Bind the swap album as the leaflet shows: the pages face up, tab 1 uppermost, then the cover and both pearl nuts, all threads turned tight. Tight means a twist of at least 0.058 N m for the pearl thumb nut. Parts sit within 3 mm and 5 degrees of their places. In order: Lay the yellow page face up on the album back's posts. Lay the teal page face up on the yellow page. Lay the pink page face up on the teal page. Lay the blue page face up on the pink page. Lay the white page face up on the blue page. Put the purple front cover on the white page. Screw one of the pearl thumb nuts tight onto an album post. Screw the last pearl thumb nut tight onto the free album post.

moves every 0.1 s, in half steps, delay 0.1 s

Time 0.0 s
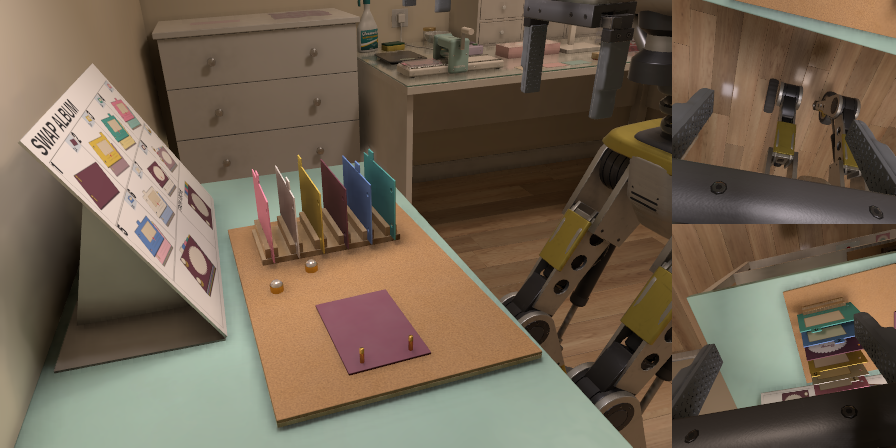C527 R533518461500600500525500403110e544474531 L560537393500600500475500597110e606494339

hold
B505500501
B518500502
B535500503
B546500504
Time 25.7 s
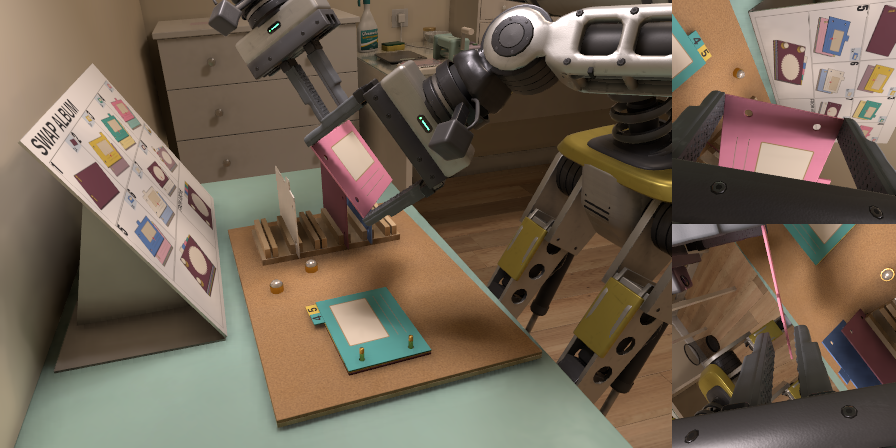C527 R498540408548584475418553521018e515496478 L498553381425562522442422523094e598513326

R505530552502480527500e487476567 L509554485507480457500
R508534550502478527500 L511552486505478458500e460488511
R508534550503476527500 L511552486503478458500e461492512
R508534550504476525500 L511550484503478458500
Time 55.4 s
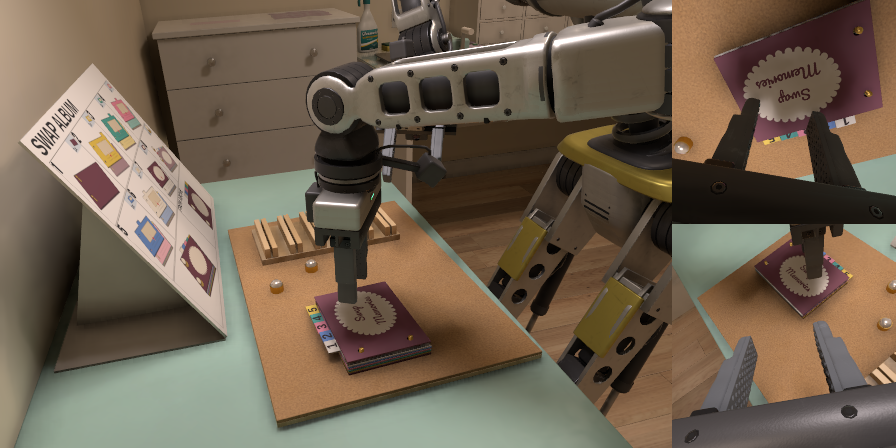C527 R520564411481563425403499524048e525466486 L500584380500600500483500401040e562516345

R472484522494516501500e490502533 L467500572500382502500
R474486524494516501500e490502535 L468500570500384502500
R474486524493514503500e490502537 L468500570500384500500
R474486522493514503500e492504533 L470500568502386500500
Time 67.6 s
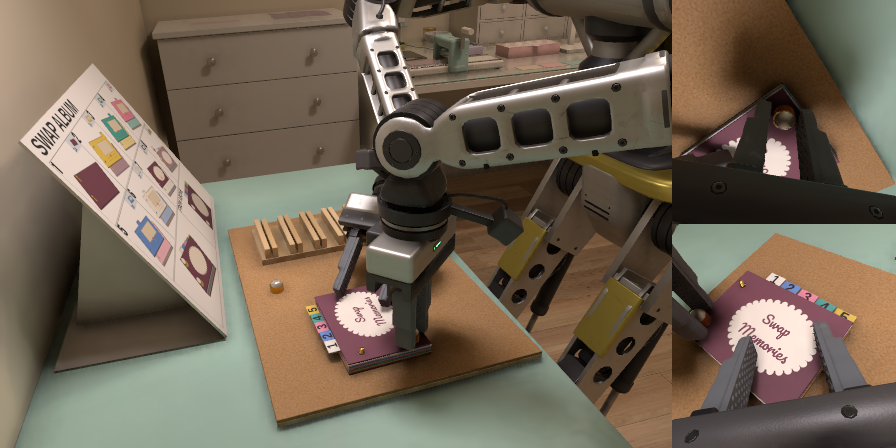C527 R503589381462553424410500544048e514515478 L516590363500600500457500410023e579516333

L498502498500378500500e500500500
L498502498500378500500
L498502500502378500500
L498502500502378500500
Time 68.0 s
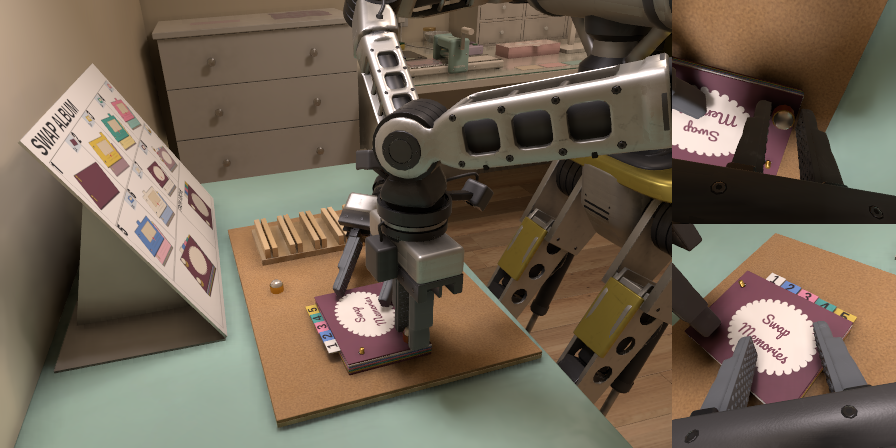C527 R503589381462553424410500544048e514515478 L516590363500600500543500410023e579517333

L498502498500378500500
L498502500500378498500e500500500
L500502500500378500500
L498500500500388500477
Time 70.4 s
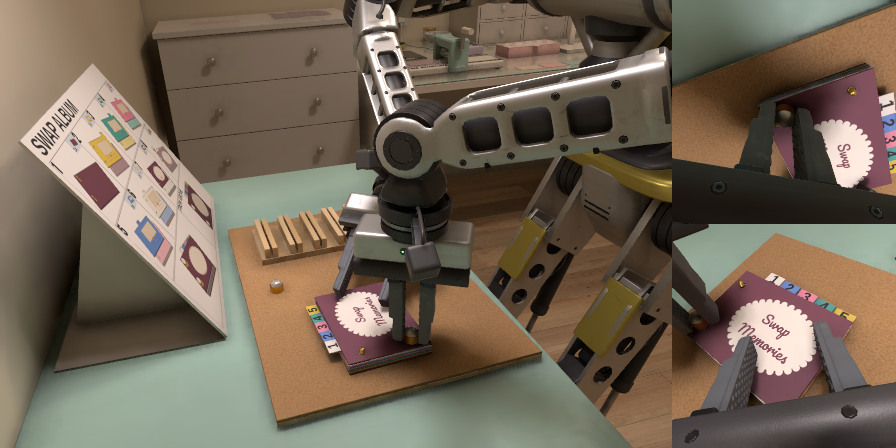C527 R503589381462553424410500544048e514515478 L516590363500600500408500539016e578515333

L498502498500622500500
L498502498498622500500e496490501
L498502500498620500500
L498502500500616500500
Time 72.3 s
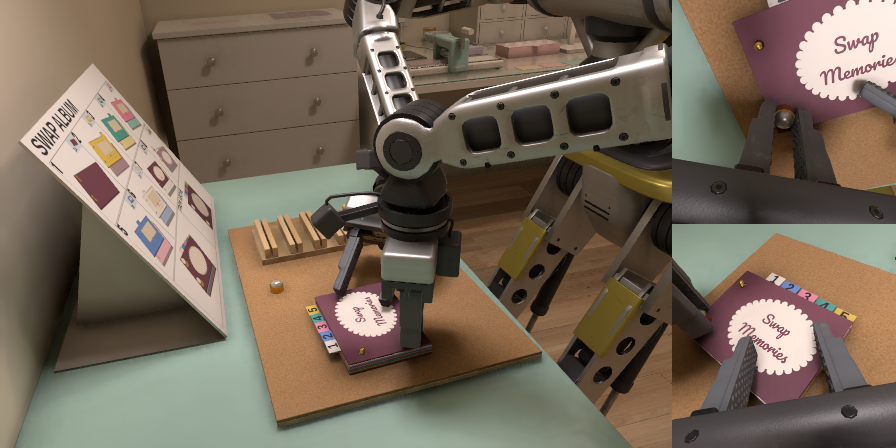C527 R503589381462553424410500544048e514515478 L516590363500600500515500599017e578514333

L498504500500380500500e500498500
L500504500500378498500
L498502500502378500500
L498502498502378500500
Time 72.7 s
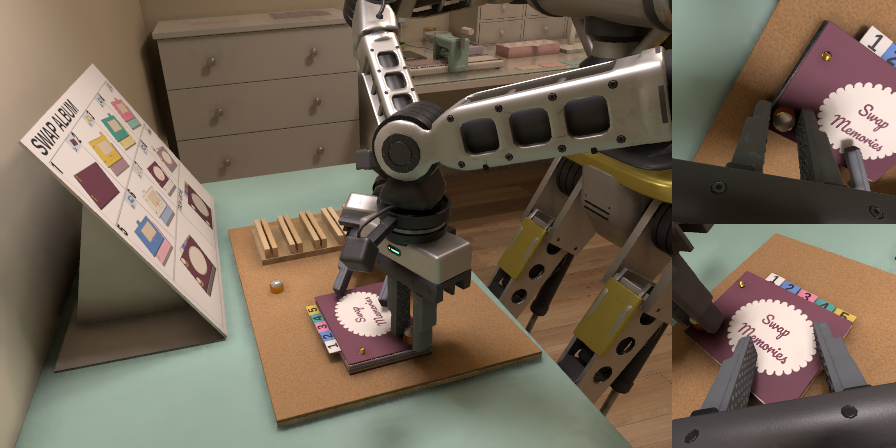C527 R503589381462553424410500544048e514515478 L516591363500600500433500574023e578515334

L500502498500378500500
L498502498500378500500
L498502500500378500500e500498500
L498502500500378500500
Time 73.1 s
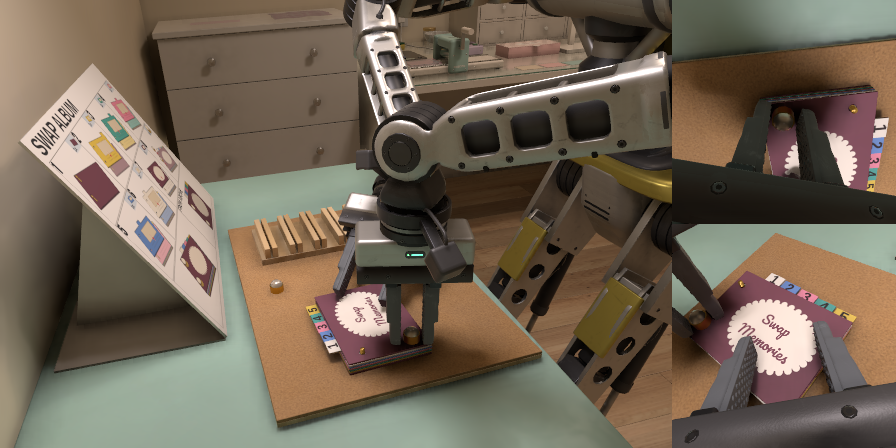C527 R503589381462553424410500544048e514515478 L516591363500600500400500494023e578516333

L498502500500378500500
L498502500502378500500
L498502498502378500500
L498502498500378500500e500500500
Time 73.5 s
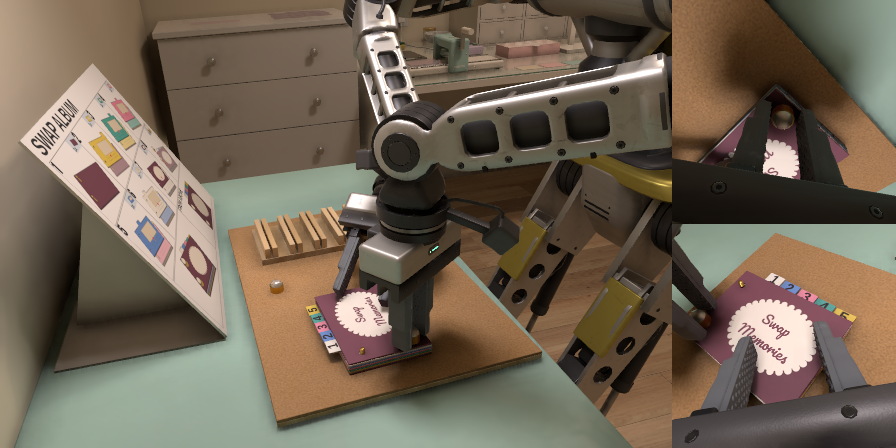C527 R503589381462553424410500544048e514515478 L516591363500600500443500418023e578516333

L498502498500378500500
L498502500500378500500
L500502500500378500500
L498502500500378500500e500500500
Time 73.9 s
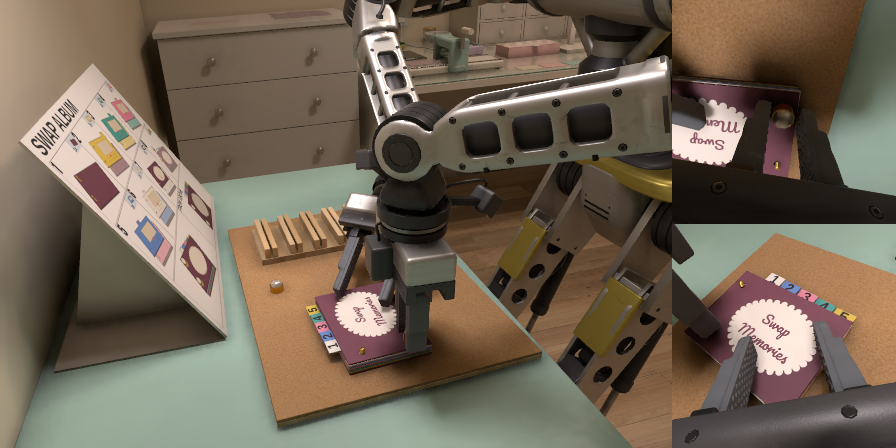C527 R503589381462553424410500544048e514515478 L516591363500600500528500404023e579517333

L498502498500378500500
L498502500500378500500
L500502500502378500500
L498502500502378500500e500500500
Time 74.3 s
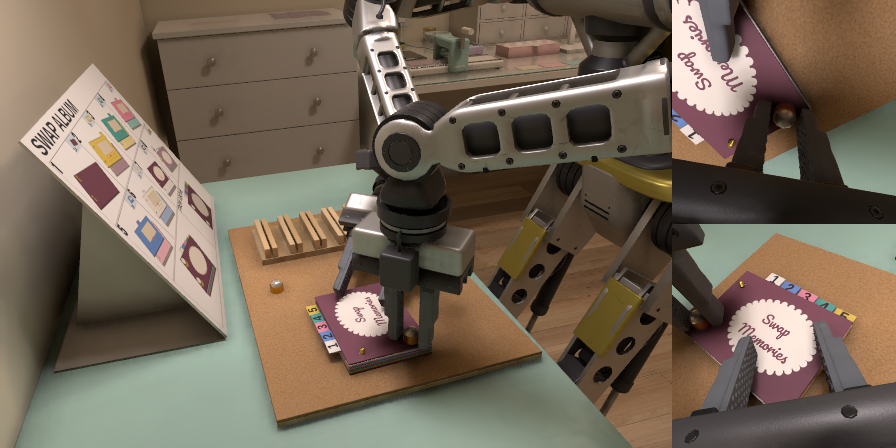C527 R503589381462553424410500544048e514515478 L516591363500600499592500462023e579518333

L498502498500394498477
L498502500500478498500
L498504500500568500500
L498502498500614500500
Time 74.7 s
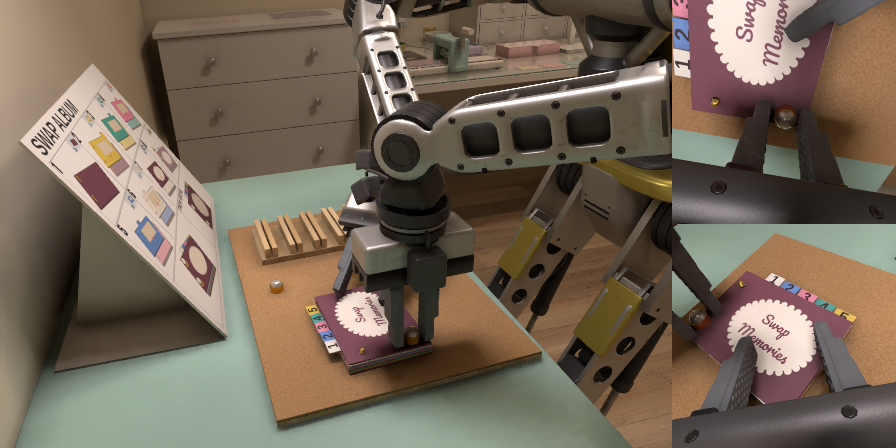C527 R503589381462553424410500545048e514515478 L516591363500600500598500521023e579518333

L498502498500622500500
L498502498500622500500e498492500
L498502498500622500500
L498502498500622500500
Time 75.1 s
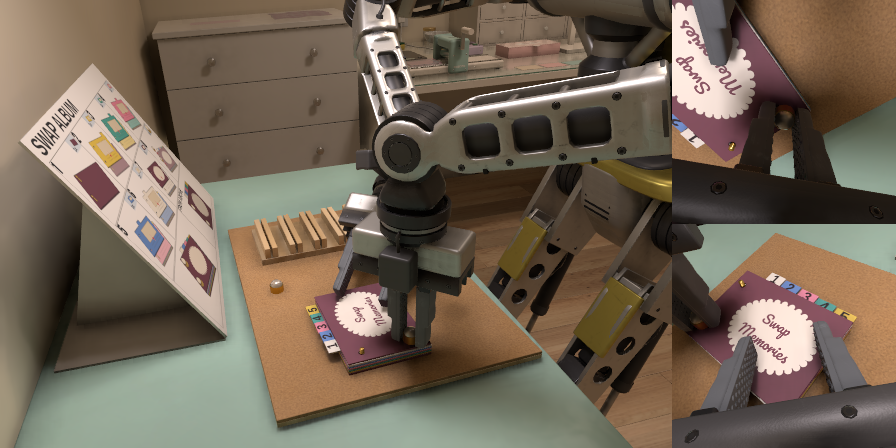C527 R503589381462553424410500544048e514515478 L516591363500600500580500440016e579517333

L498502498500622500500
L498502498500622500500
L498502498500622500500
L498502498500622500500e496490501
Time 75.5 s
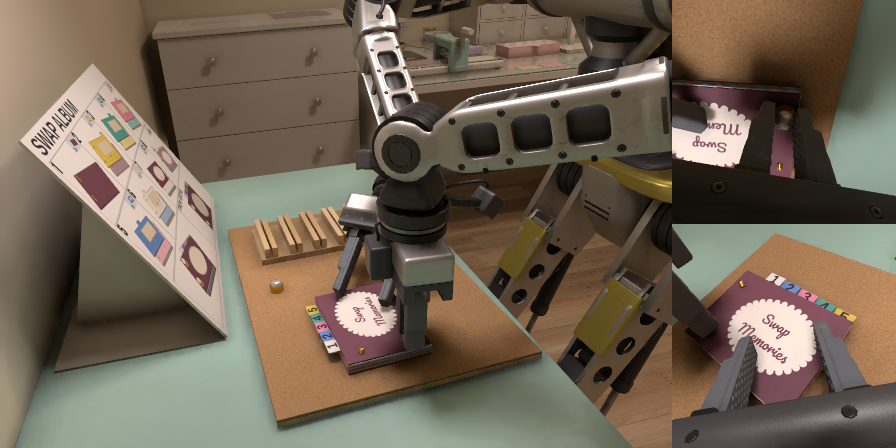C527 R503589381462553424410500544048e514515478 L515591363500600500503500400016e579517333

L498502498500622500500
L498502498500622500500
L499502496498622500500
L499502496498622500500
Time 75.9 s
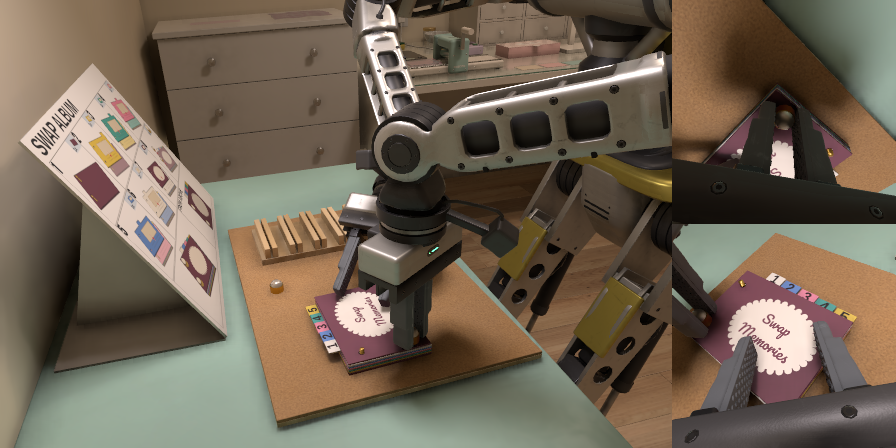C527 R503589381462553424410500544048e514515478 L516591363500600501424500435016e578516333

L499502496500622500500
L499502496500622500500
L499502496500620500500e496492501
L499502496500620500500
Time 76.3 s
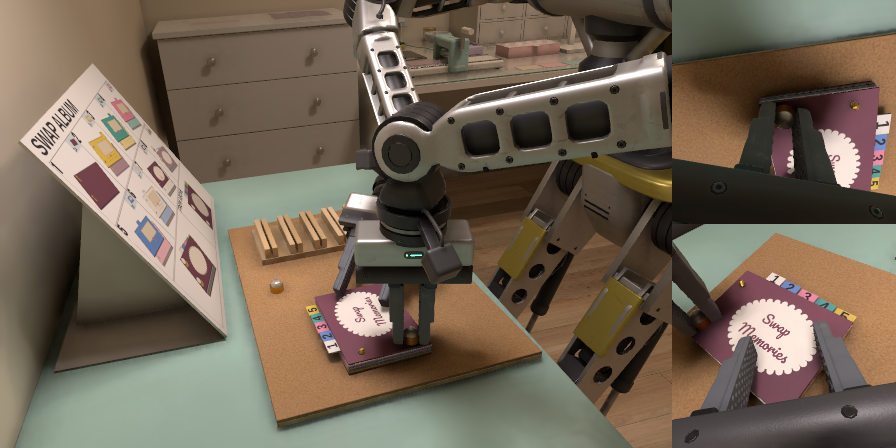C527 R503589381462553424410500544048e514515478 L516591363500600500402500519016e578516333

L498502498500622500500
L498502498500622500500
L498502498500622500500
L498502498500622500500
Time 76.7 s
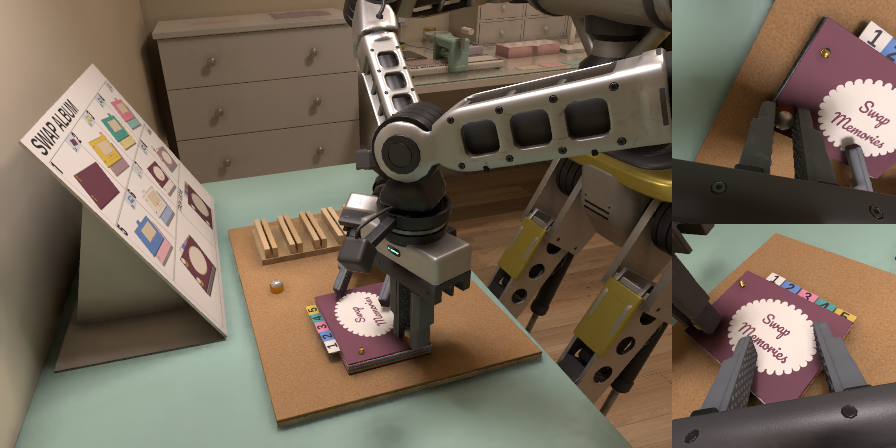C527 R503589381462553424410500544048e514515478 L516591363500600500453500588016e578515333

L498502498500614500500e496492501
L498502498500574500500
hold
hold
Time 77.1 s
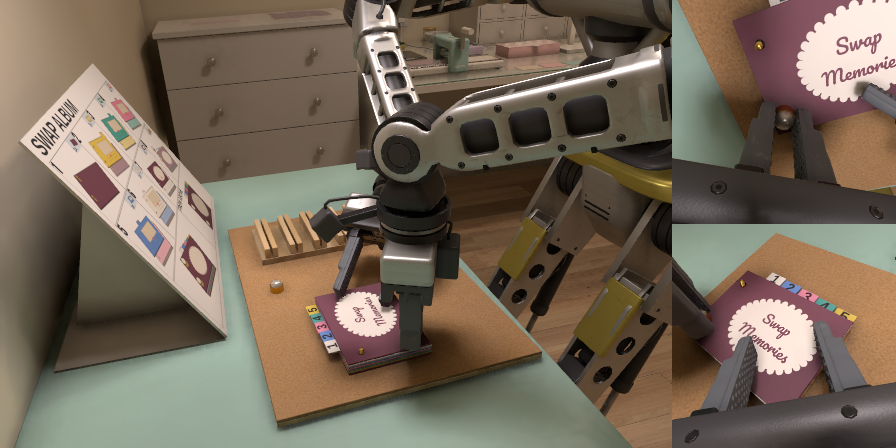C527 R503589381462553424410500544048e514515478 L516591363500600500526500596016e578514334

hold
L498502498500450500510
L498502498500400500507
L498502500500380500500
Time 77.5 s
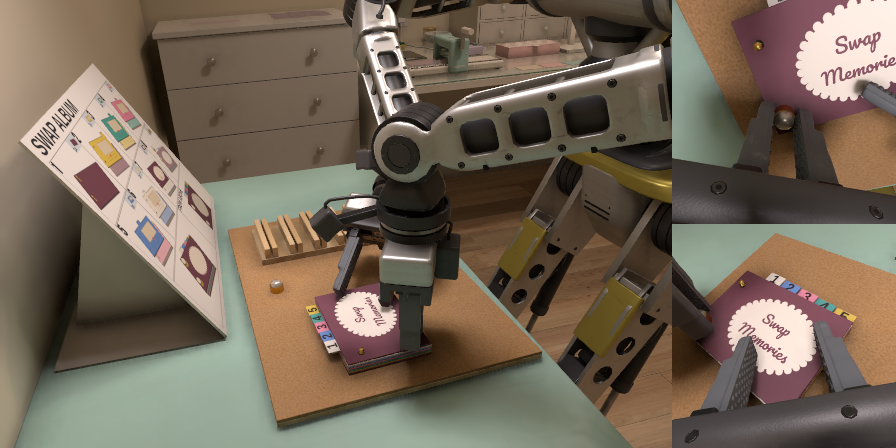C527 R503589381462553424410500544048e514515478 L516591363500600500515500599026e578514334

L498502500500380500500
L498502500500378500500
L498502498500378500500e500500500
L498502498500378500500
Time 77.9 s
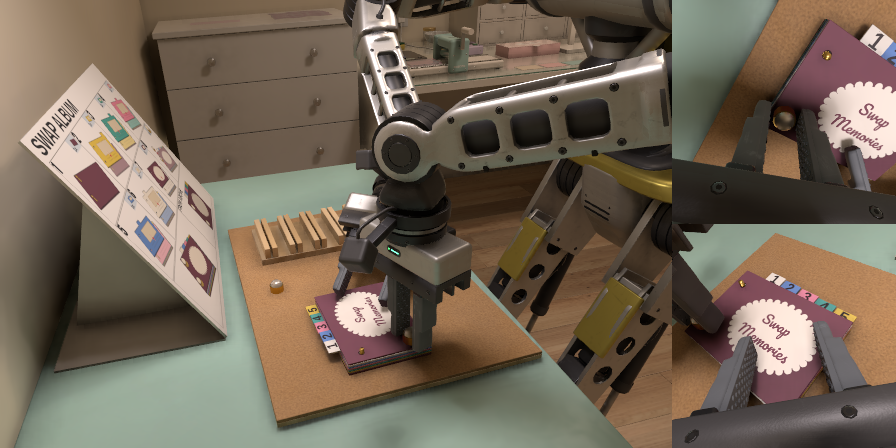C527 R503589381462553424410500544048e514515478 L516591363500600500433500574023e578515333

L498502500500378500500
L500502500500378500500
L498502500500378500500e500498500
L498502500500378500500
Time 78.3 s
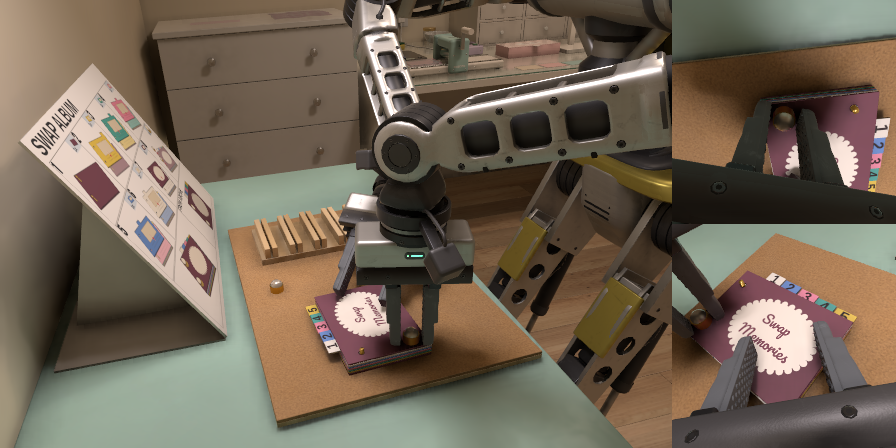C527 R503589381462553424410500544048e514515478 L516591363500600500400500494023e578516333

L498502500500378500500
L498502498502378500500
L498502498502378500500
L498502498500378500500
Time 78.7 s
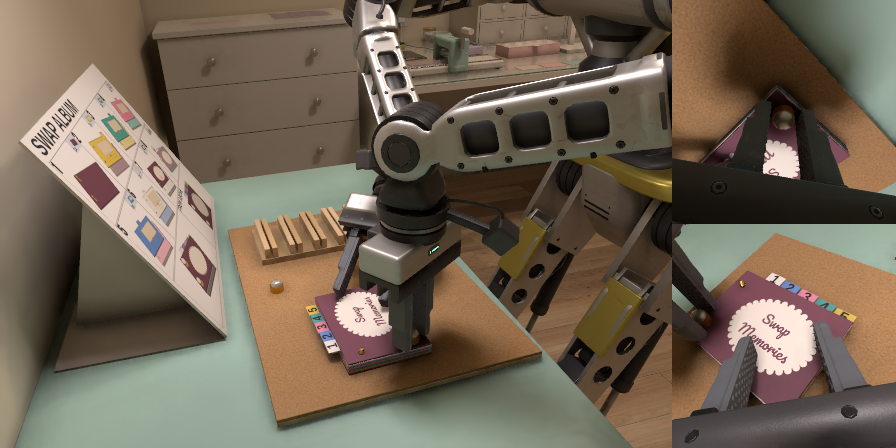C527 R503589381462553424410500544048e514515478 L516591363500600500442500419023e578516333

L498502500500378500500e500500500
L498502500500378500500
L498502500500378500500
L498502500500378500500
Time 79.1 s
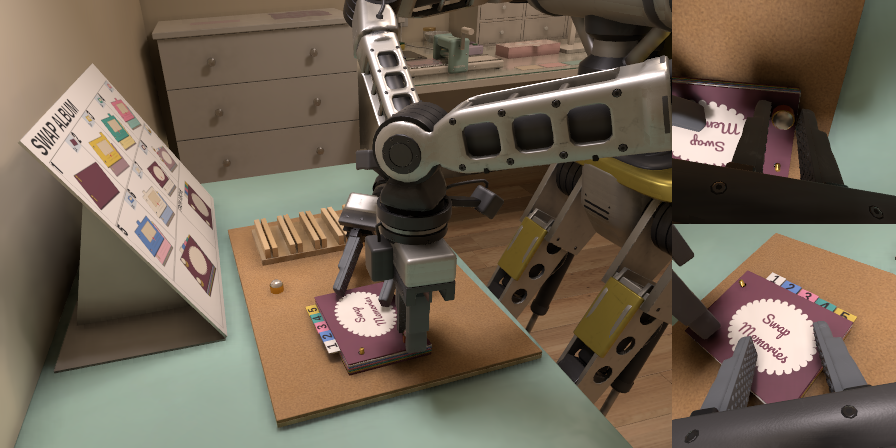C527 R503589381462553424410500544048e514515478 L516591363500600500527500404023e579517333

L500502498500378500500e500502500
L500502498500378500500
L498502500502378500500
L498502500502378498500e500500500
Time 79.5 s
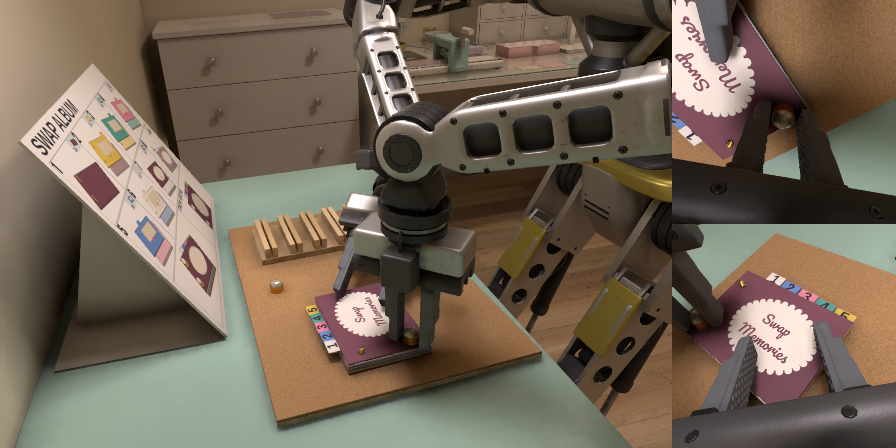C527 R503589381462553424410500544048e514515478 L516591363500600500592500461023e579518333

L498502498500394498477
L498502500500476500500
L498504500500566500500
L498504500500612500500
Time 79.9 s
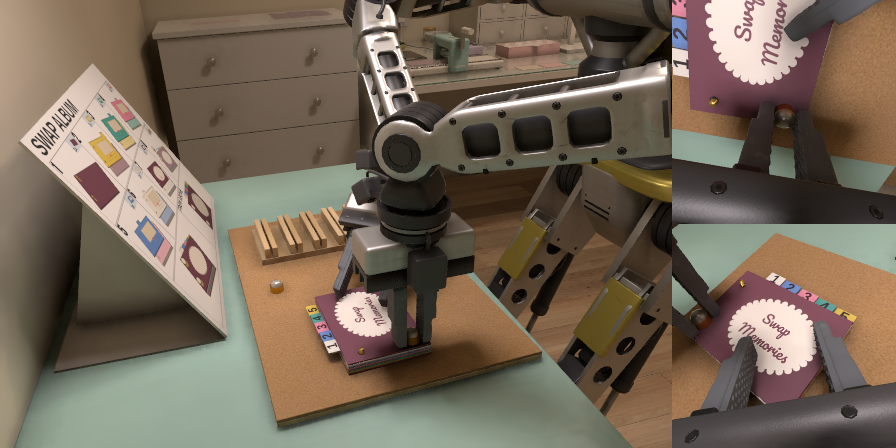C527 R503589381462553424410500544048e514515478 L516591363500600500598500521017e579518333

L498504500500622500500
L498504500500622500500e498490500
L500504500500622498500
L500504500500622498500
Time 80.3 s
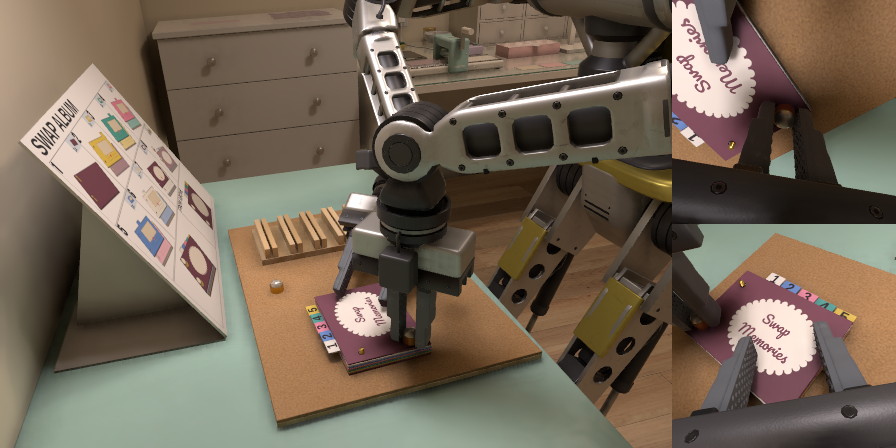C527 R503589381462553424410500544048e514515478 L515591363500600500580500440017e579517333

L500504500500622500500
L500504498500622500500
L500504498500622500500
L500504498500622498500
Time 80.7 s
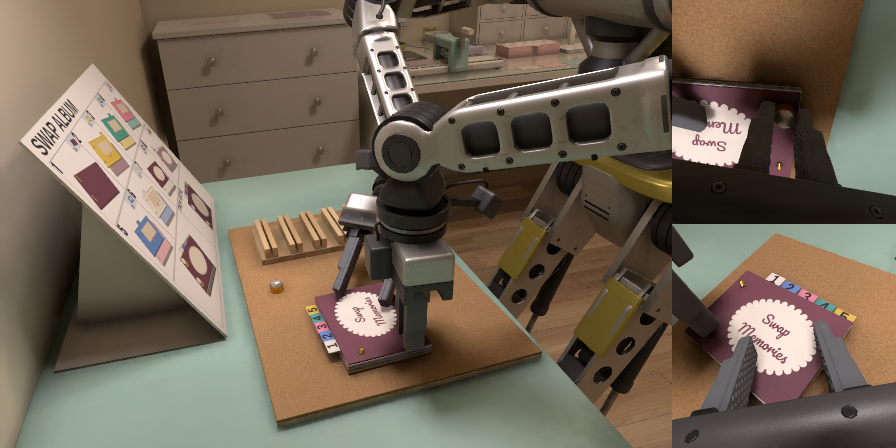C527 R503589381462553424410500544048e514515478 L515591363499600500503500400017e579517333

L500504498498622498500e496490501
L501504496498622500500
L501504496500622500500
L501504496500622500500
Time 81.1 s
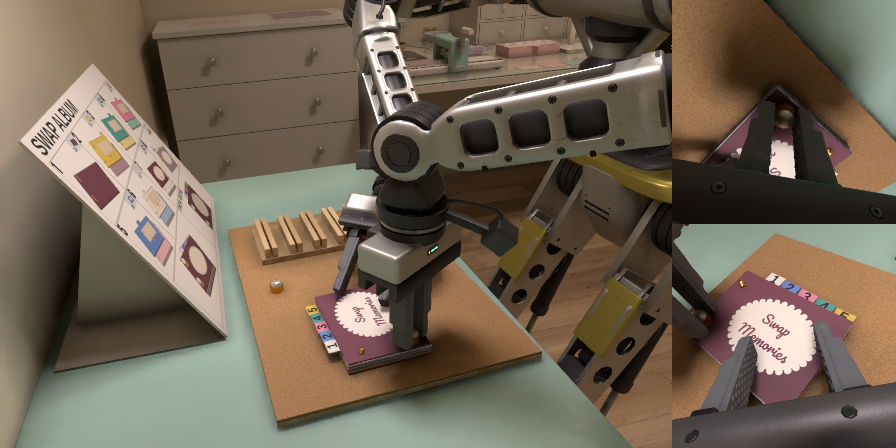C527 R503589381462553424410500544048e514515478 L515591363500600500424500435017e578515333

L499504496500622500500
L499504496498622500500
L499504496498620500500
L499504496498620500500e496490501
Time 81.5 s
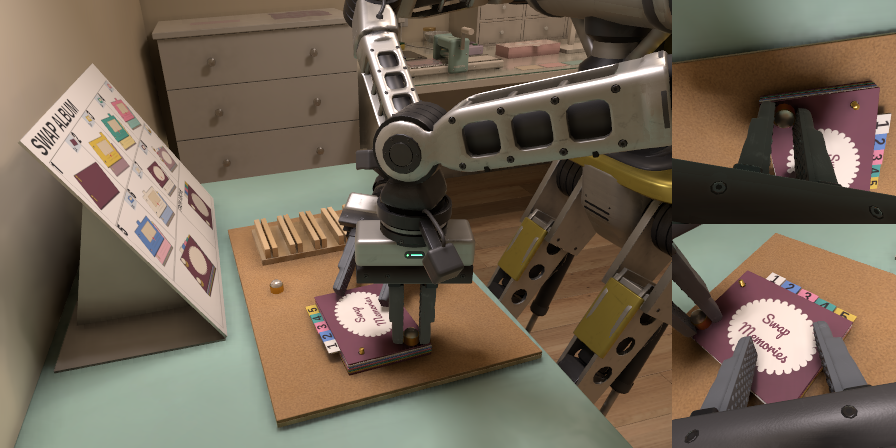C527 R503589381462553424410500544048e514515478 L516591363500600500402500519017e578516333

L499504496500622500500
L497502495498622500500
L497502495498622500500
L496502497500622500500
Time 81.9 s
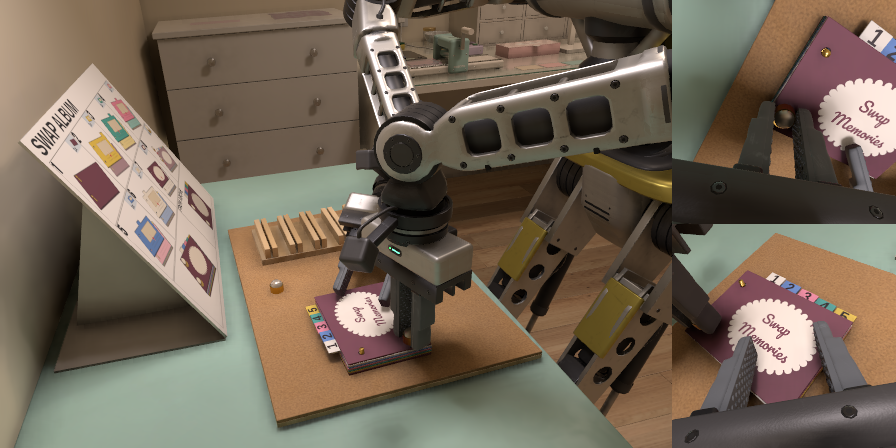C527 R503589381462553424410500544048e514515478 L516591363500600500453500588017e578514333

L496502497500614500500
L496502497500572500500
L496502497500528500500
hold
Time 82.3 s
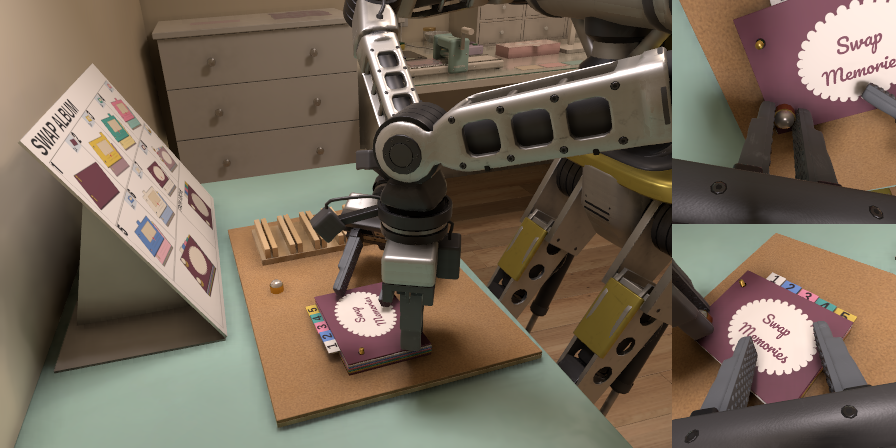C527 R503589381462553424410500544048e514515478 L516591363500600500525500597017e578515333

hold
L496502497500448500510
L496502497500400500506e500498500
L498504500500378500500
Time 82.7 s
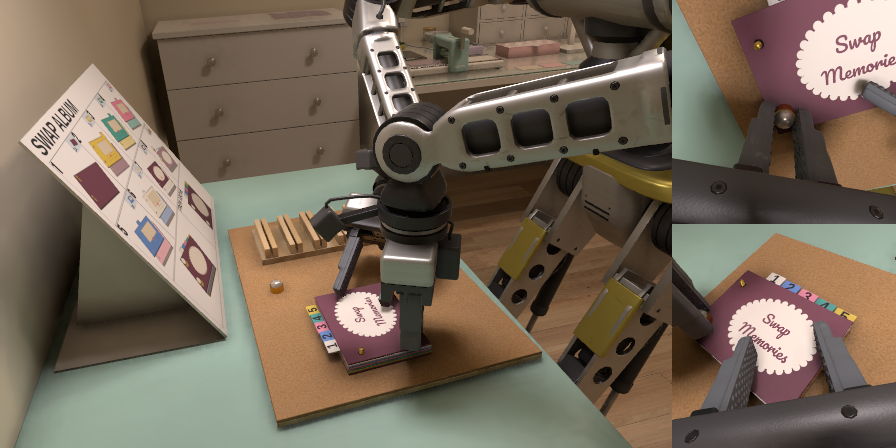C527 R503589381462553424410500544048e514515478 L516591363500600500515500599026e578515333

L498502502500378500500
L498502500500378500500
L498502498500380500500e500498500
L500504498500380500500
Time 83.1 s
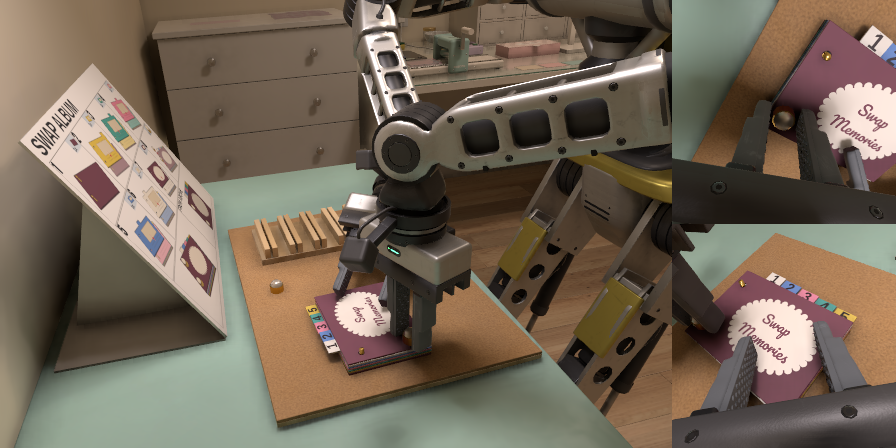C527 R503589381462553424410500544048e514515478 L515591363500600500433500574023e578515333

L498502500502378500500
L500502500502378500500
L498502498500378500500
L498502500500378500500e500500500
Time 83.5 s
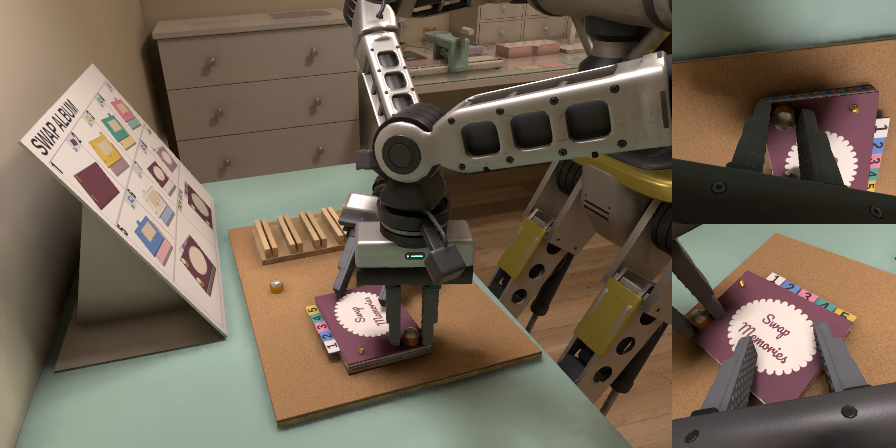C527 R503589381462553424410500545048e514515478 L516591363500600500400500494023e578516333

L498502500500378500500
L498502500502380500500
L498502500502380500500
L498502498500378500500e500500500
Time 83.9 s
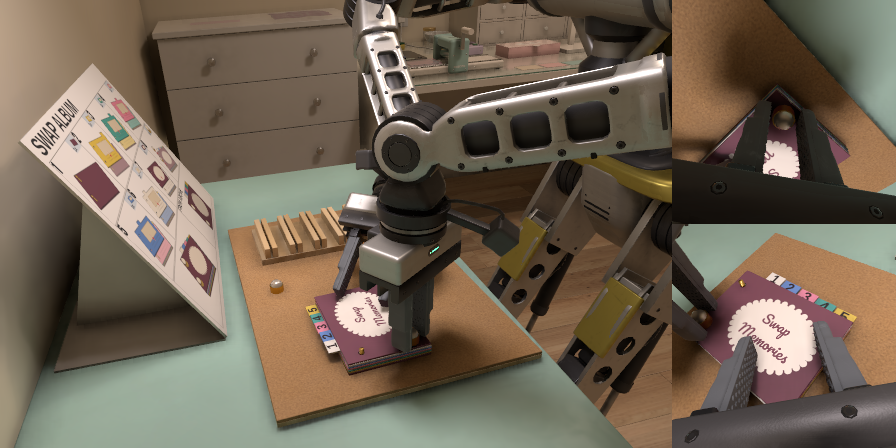C527 R503589381462553424410500544048e514515478 L515591363500600500442500419023e578516333

L498502498500378500500
L498502500500378500500
L500502498500378500500
L498502500500378500500e500500500
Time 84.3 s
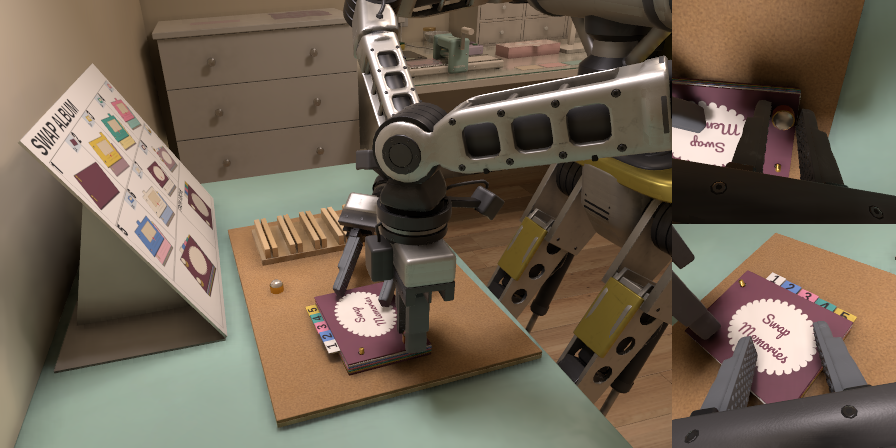C527 R503589381462553424410500544048e514515478 L516591363500600500527500404023e579517333

L498502500502380500500
L498502500502380500500
L498502498500378498500
L498502498500378498500
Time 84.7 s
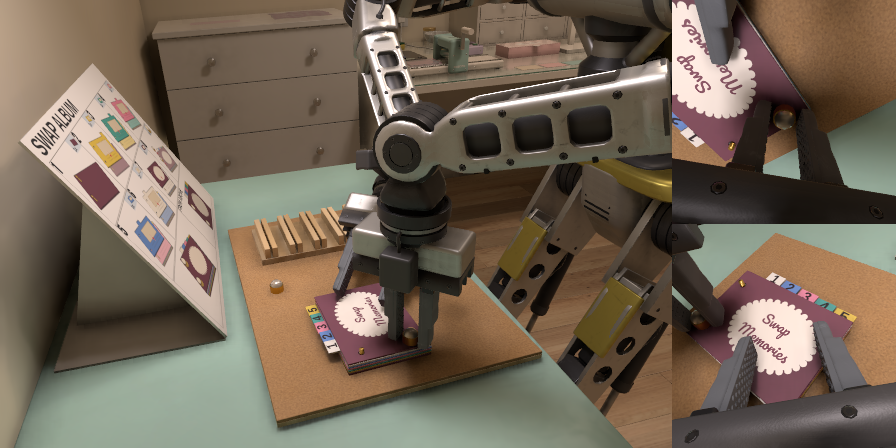C527 R503589381462553424410500544048e514515478 L516591363499600500592501460023e579518333

L498502500500394500477e500500500
L498504500500474500500
L498502500500562500500
L498502500500608500500
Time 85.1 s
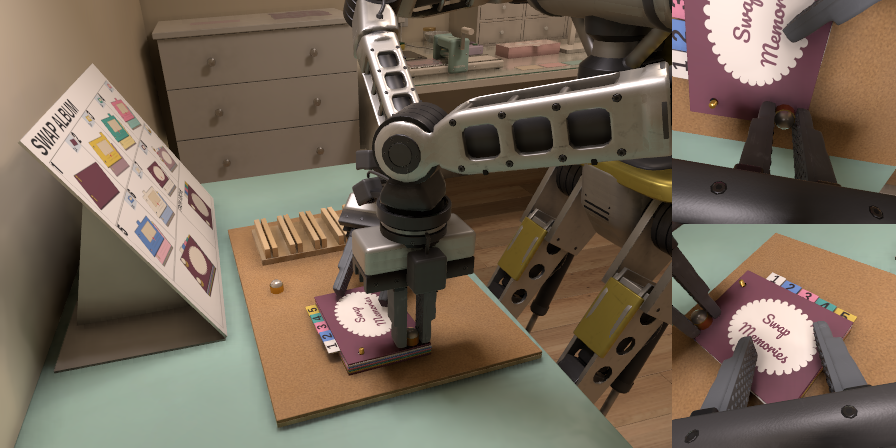C527 R503589381462553424410500544048e514515478 L516591363500600500598500520016e579518333

L498502500500616500500
L498502500500616500500e498492500
L500502500500616500500
L500502498500614498500
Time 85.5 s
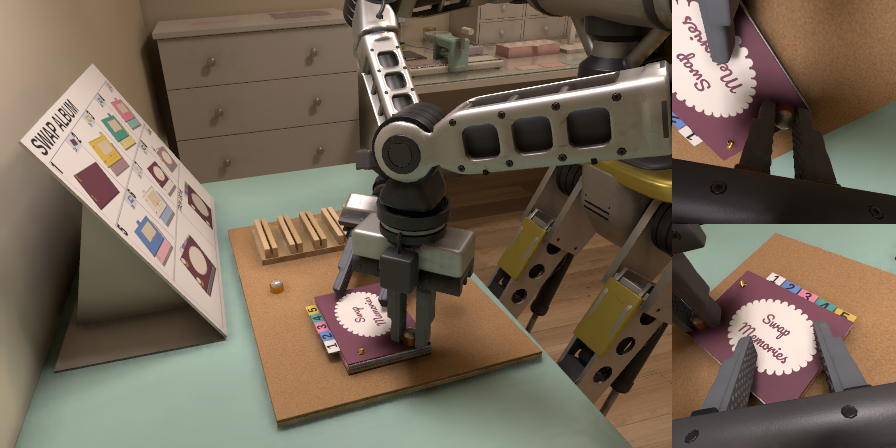C527 R503589381462553424410500544048e514515478 L515591363500600500582500443016e579517333

L500502498500614498500
L500502498500616500500
L500502498500616500500
L500502498500616500500e496492501
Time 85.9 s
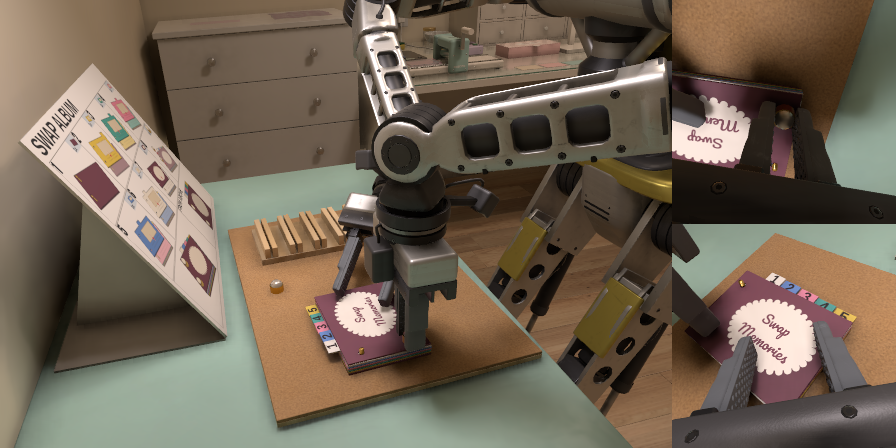C527 R503589381462553424410500544048e514515478 L515591363500600500512500401016e579517333

L500502498498614498500
L500502498498614500500
L500502498500616500500
L500502498500616498500
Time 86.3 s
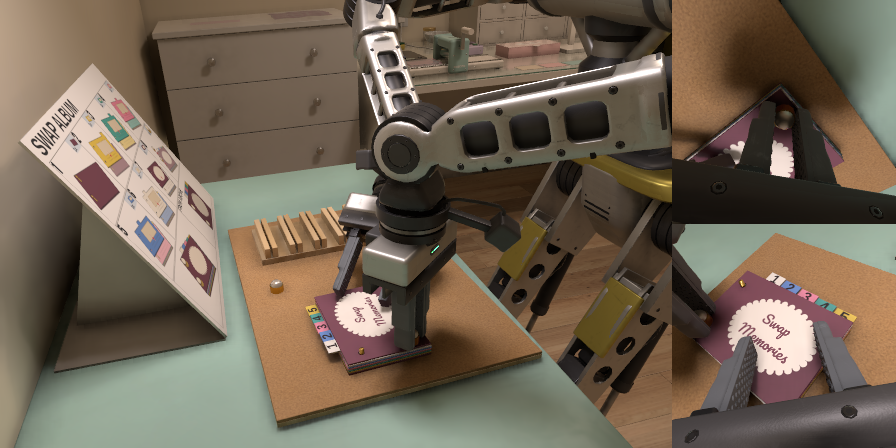C527 R503589381462553424410500544048e514515478 L515591363500600500434500425016e578516333

L498502498500616498500
L498502498500616500500e496492501
L498502498500616500500
L498502498498616500500
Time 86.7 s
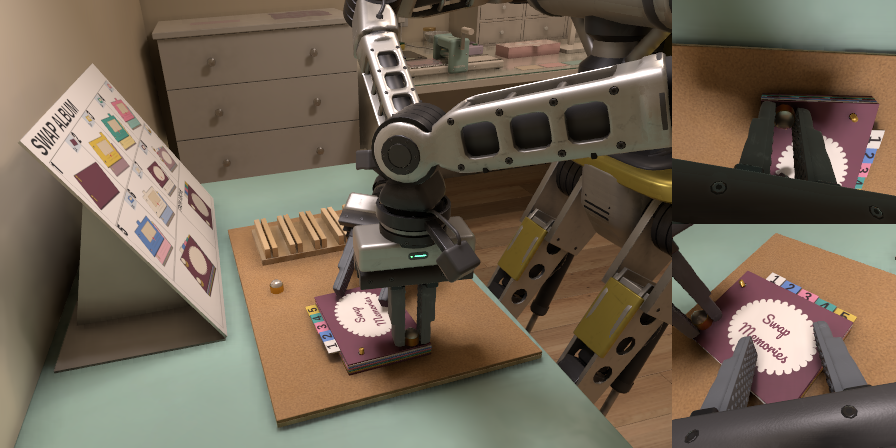C527 R503589381462553424410500544048e514515478 L516591363500600500400500501016e578515333

L498502498498616500500
L498502498500616500500
L498502498500616500500
L498502498500616500500
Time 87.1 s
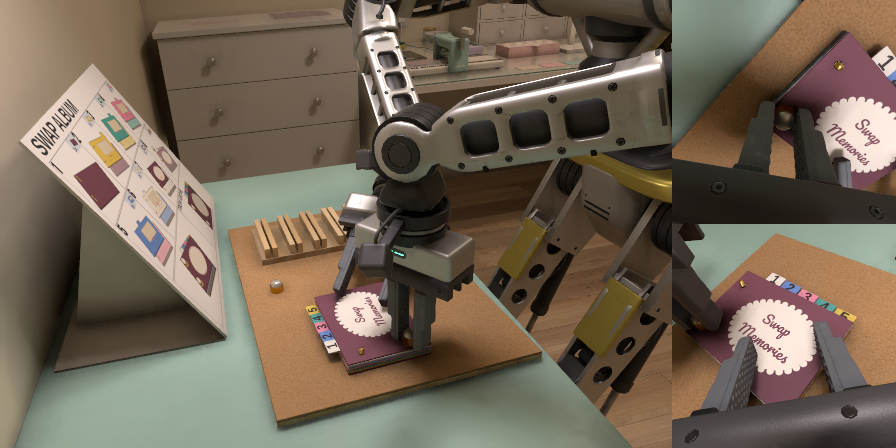C527 R503589381462553424410500544048e514515478 L516591363500600500434500575018e578515333

L500502498500608498500e496492501
L500502498500568498500
L498502498500528500500
hold
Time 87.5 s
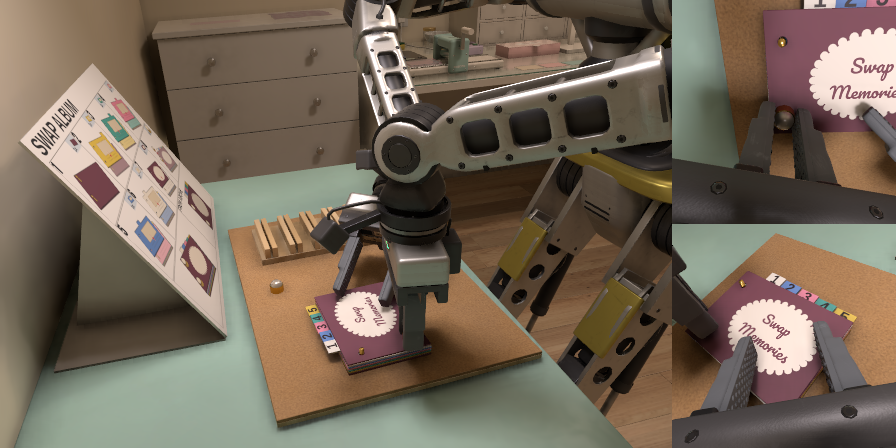C527 R503589381462553424410500544048e514515478 L516591363500600500498500600016e578514334

hold
L498502498500500500512
hold
hold
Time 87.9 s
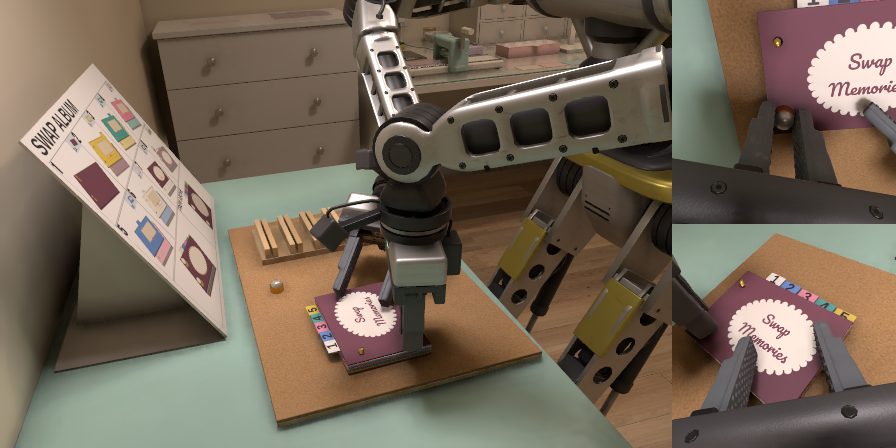C527 R503589381462553424410500544048e514515478 L516591363500600500501500600028e578514333

hold
L498498500
L498478500
L494456501500494498500
L477450504500464498500
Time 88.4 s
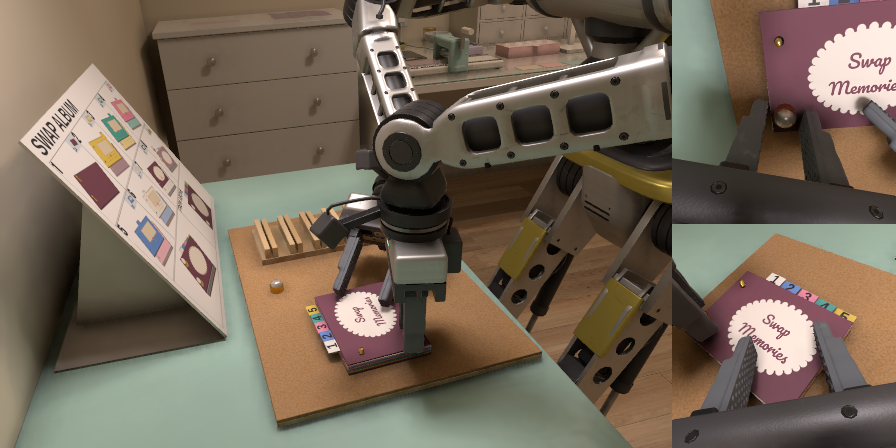C527 R503589381462553424410500544048e514515478 L516589363500600500501500600028e578513333

L456456509500432500512
L441468514500410500500
L435478521500400500500
L436490528500396500500
